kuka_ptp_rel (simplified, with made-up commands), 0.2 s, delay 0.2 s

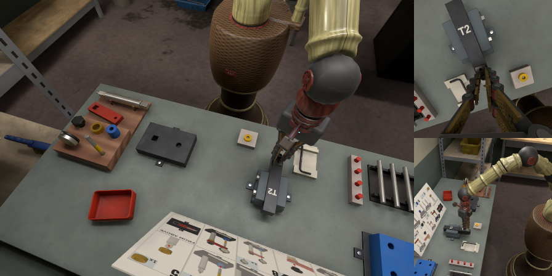R joints -29 33 16 79 0 52 -141, 618 330 97, -1 0 -100, -17 -98 0, 10. Torso joints 226. Base. Camera 952 272 630, -45 -25 -86, -46 89 -1

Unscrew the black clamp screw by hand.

PTP_REL {A1 -0.01, A2 -0.06, A3 0.05, A4 0.01, A5 -0.01, A6 -0.01, A7 0.02}
GRIP(22.1)
